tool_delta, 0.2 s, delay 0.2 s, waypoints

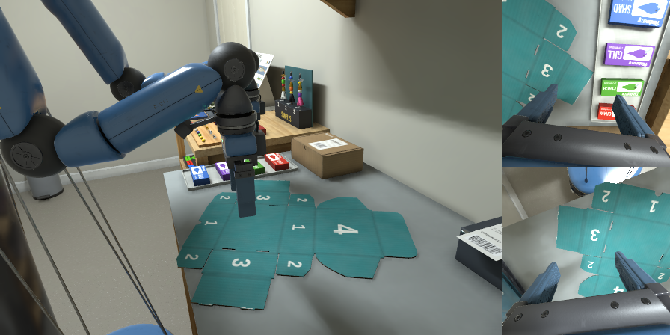R -34 278 552, 0 100 0, -17 0 98, 94. L -21 310 976, 0 100 0, -17 0 98, 94. Base. Camera 449, -2 38 93, 100 6 0

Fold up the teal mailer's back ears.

R500500500 L500500500 B511511486
